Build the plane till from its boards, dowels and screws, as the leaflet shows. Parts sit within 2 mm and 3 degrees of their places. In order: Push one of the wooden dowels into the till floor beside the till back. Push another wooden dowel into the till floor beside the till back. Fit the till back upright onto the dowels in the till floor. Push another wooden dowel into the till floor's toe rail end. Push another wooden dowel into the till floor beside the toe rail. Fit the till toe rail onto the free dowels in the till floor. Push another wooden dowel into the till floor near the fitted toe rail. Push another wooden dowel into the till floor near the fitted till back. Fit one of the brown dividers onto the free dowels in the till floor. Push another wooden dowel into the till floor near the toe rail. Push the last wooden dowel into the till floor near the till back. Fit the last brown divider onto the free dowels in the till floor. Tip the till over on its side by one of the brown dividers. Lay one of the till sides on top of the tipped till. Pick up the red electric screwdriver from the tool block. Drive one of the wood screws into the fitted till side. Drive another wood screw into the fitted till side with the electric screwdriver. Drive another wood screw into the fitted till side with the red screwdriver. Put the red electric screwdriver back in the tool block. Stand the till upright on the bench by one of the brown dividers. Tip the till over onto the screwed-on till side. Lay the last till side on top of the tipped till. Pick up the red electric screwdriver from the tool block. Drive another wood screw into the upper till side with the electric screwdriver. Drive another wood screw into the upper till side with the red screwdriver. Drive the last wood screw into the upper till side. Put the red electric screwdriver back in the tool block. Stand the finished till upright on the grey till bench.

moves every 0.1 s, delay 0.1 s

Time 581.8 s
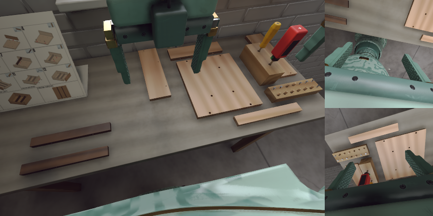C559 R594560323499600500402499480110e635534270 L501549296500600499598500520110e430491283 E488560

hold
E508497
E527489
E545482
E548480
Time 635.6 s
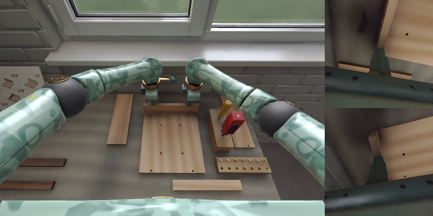C554 R531644358500600501500501400000e574579300 L491643358500600500501500400000e445567307 E500555

R500515500 L501516500
R500509500499500500500 L501511500
R500498499500500500500 L500500500
R499483499501500500520 L500489501501499499500
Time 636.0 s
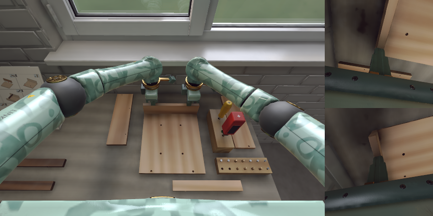C554 R531643357500600501500501400000e574579299 L490643357500600499501499400000e445566306 E500555

R499464499 L500480501e489487505
R501451497500501500500 L500479499501500500500e493486505
R502444496500503500500e516475510 L500488499
R504442495500504500500
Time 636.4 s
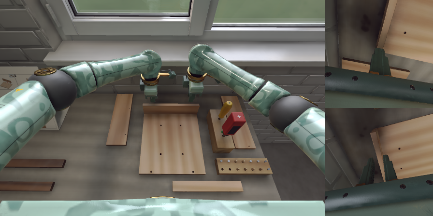C555 R531627355500600502498502400020e579575299 L490636357501600500502500400000e440562307 E500555

R507440491499505500500 L500500500
R511442483499506500500
R518450473499507500500
R526462463499508500500
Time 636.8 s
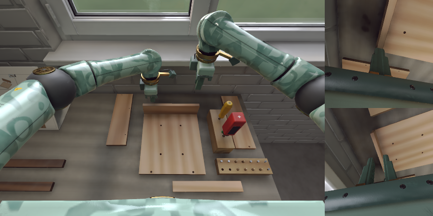C555 R536601349500600503489503401020e592560302 L490636356501600500501500400000e440562307 E500555

R533479455498509500500
R536493449498510500500
R538502446498510500500
R538508445498509500500e547500457
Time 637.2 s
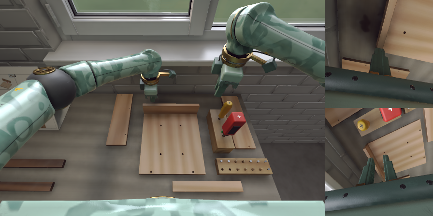C555 R549595332500600503477502403020e607554295 L490636356501600500501500400000e440562307 E500555

R537512447499509500500e541503454
R535516450499509500500
R532523453498509500500
R529530459498508500500
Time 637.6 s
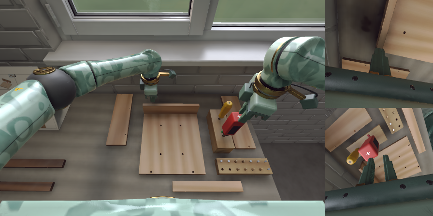C555 R564601311499600502465502406020e625554276 L490636356501600500501500400000e440562307 E500555

R524540466499507500500
R518548474499507500500
R512554482499506500500
R508557488500505500500
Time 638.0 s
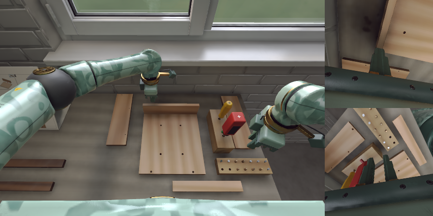C555 R573619298499600501455500411020e634555258 L490636356501600500501500400000e440562307 E500555

R505557493500504500500
R503553495500503500500
R501540497
R500527498501501500500
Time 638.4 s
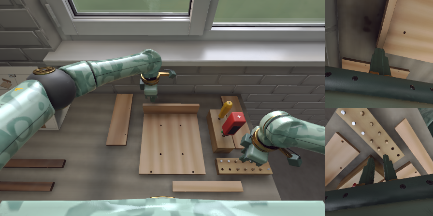C555 R575642295499600500450500413020e632563254 L490636356501600500501500400000e440562307 E500555

R500513500
R500504500
hold
hold
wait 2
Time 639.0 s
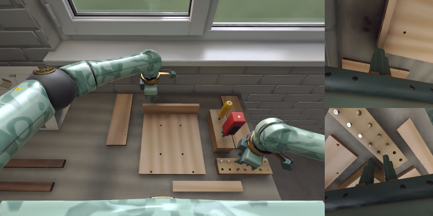C555 R575647295499600501450501413020e631566254 L490636356501600500501500400000e440562307 E500555

L499499500
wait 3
R500504500
R500509500
R500515499499500499500 L500500500
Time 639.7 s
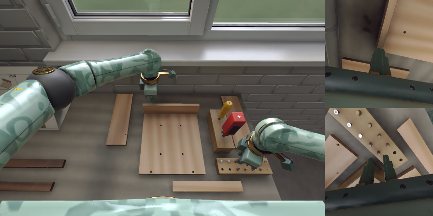C555 R576648295499600501450501413020e631567254 L490635356501600500501500400000e440562307 E500555

R500518499
R500517500
R500514500
R500509500
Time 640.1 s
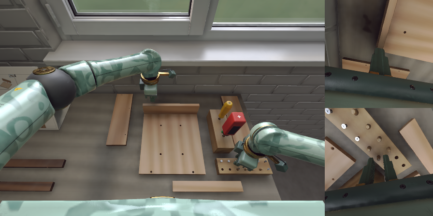C555 R576655295500600500450500414020e629570255 L490636356501600500502500400000e440562307 E500555

R500505500
hold
R500500499
R500499499500500500480
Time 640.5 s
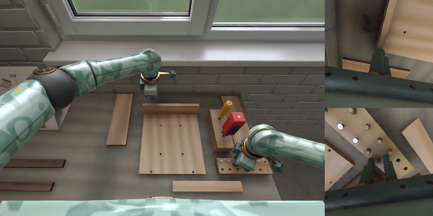C555 R576658295500600500450500413020e628572255 L490636356501600500501500400000e440562307 E500555

hold
hold
R500500500
hold
hold
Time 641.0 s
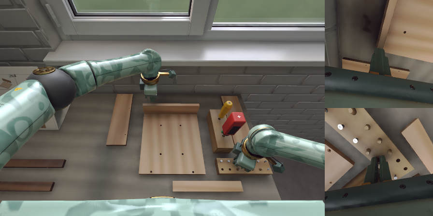C555 R576658295500600500450500413006e628572255 L490636356501600500501500400000e440562307 E500555

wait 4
R500500500
hold
hold
R500497500
R500492500
R500485500501501500500
R499479499
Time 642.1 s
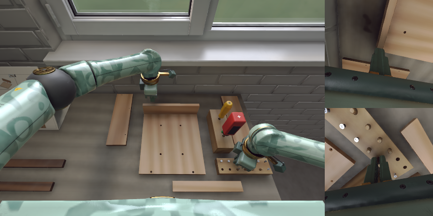C555 R576656295500600500450500414006e629571255 L490636356501600500501500400000e440562307 E500555

R493476499500498500500
R487476498500496500500
R475480497500494500500
R464485496500491500500
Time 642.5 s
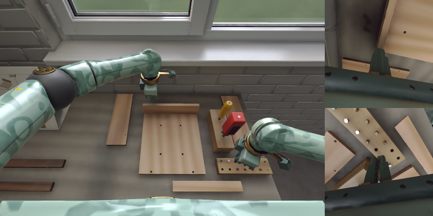C555 R570645294500600501454501411006e629569256 L490636356501600500501500400000e440562307 E500555

R456489496500488500500
R451492496500487500500
R446494494499486500500
R442495494499485500500
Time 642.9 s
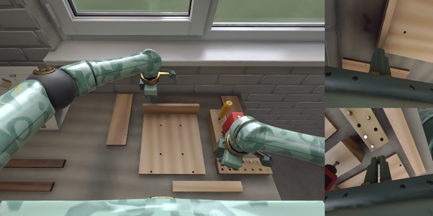C555 R553642293500600501468501405006e622576264 L490636356501600500501500400000e440562307 E500555

R438497494500484501500
R434499493500483501500
R435502493500484500500
R435504493500484500500
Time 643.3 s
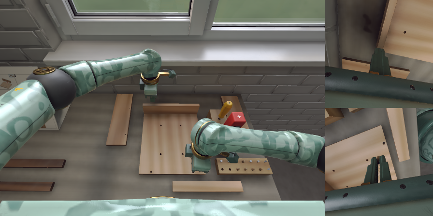C555 R526641290500600500492500400006e602587278 L490636356501600500501500400000e440562307 E500555

R436507494500483501500
R440510494500484501500
R446514494501486501500e447513499
R455516494501488501500e457512493
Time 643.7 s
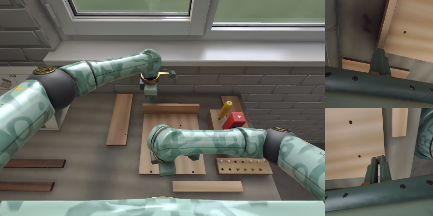C555 R500644287501600500515500401006e576592286 L490636356501600500501500400000e440562307 E500555

R470516496500492501500
R485514498500496501500
R495508499
hold
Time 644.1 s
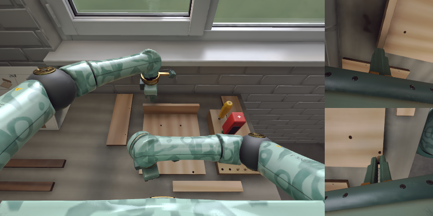C555 R489651286500600501525501403006e562596284 L490636356501600500501500400000e440562307 E500555

R500500500
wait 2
R501503499
R501506498
R501510498
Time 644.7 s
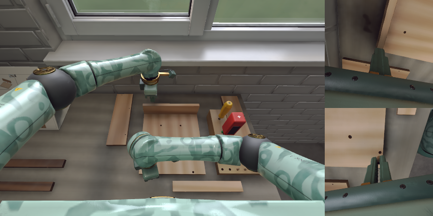C555 R489651286500600501525501403006e562597283 L490636356501600500501500400000e440562307 E500555

R500512498
R500512499
R500510499
R500509499
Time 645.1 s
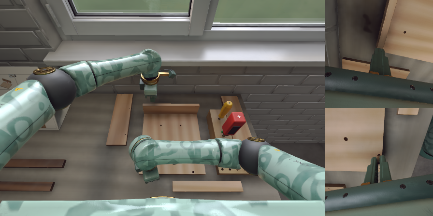C555 R489657285500600501525501403006e562598281 L490636356501600500501500400000e440562307 E500555

R500509499
R500511500
R500512500
R500512500
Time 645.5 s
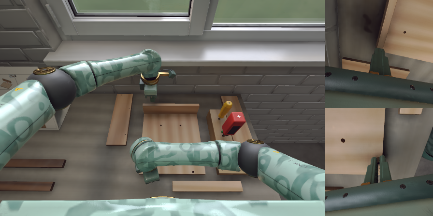C555 R489659285500600501525501403006e562599281 L490636357501600500502500400000e440562307 E500555

R501512500
R501510500
hold
hold
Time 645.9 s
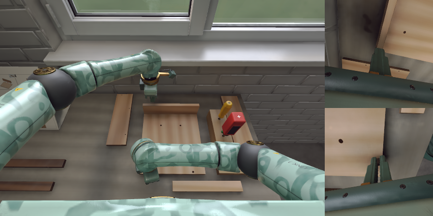C555 R489661285499600501525501403006e562599280 L490636357501600500501500400000e440562307 E500555

R501504500
R501501500500500500514
R501497500
R502491499
R504484500
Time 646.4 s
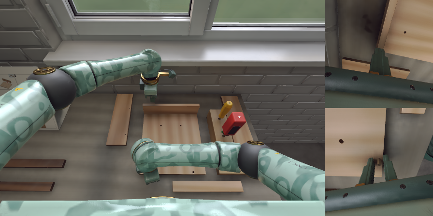C555 R489660285499600501525501403020e562599280 L490636356501600500501500400000e440562307 E500555

R509482500500499500500
R521485500500498500500
R533490500500497500500
R546493501499496499500
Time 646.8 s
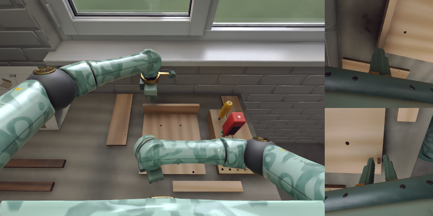C555 R493654285499600501527501404020e567598282 L490636356501600500501500400000e440562307 E500555

R553495501499495499500
R559496500500495500500
R562496500500495500500e560485482
R563496500500495499500
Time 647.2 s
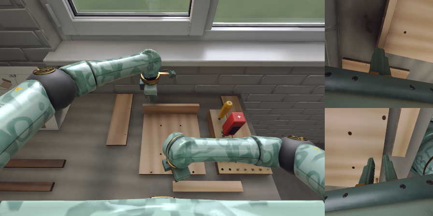C555 R518652286499600501534501406020e595591278 L490636356501600500501500400000e440562307 E500555

R563496501500494499500
R561496501500494500500
R558496501500495500500
R555496500500496499500
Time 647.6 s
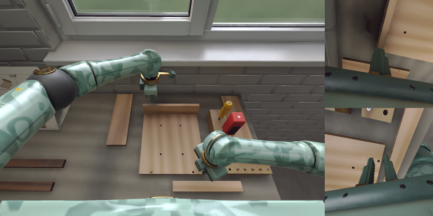C555 R542650287499600501541501409020e612583270 L490636356501600500501500400000e440562307 E500555

R551496500499496499500
R548496501500496500500
R545497501500496500500
R537497500500496499500
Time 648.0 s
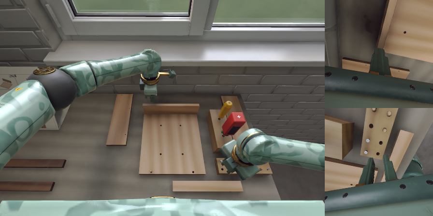C555 R564649287499600501546501411020e628570260 L490636357501600500501500400000e440562307 E500555

R526498500
R514499500500499500500
hold
hold
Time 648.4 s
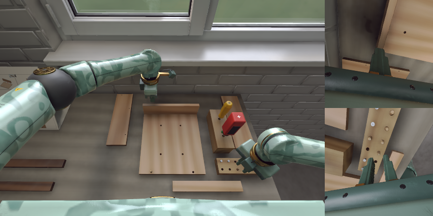C555 R576648287500600501550501413020e633562254 L490636357501600500501500400000e440562307 E500555

hold
R500504500
R500508500
R499514499
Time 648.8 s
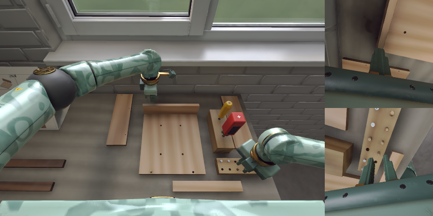C555 R576649288500600501550501413020e633562254 L490636357501600500501500400000e440562307 E500555

R499517500500500499500
R499517500
R500513500
R500509499
